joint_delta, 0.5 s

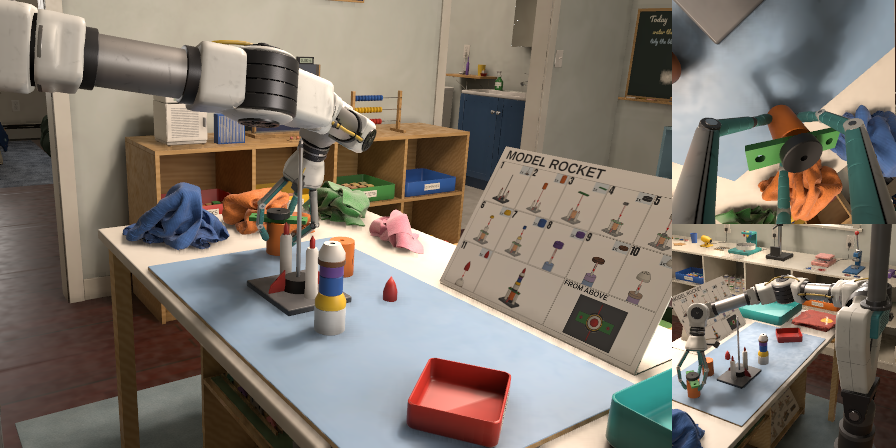R joints 87 15 -104 52 -62 68 99, 645 66 51, -12 37 -92, -32 86 39, 44, tips 0 -26 198, 26 14 199, -26 14 199. Torso joints 318. Camera -2 -1073 456, 55 79 -27, 83 -56 4

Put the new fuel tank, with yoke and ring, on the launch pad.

R575530493585482515631485t500520494i470485489m530484490
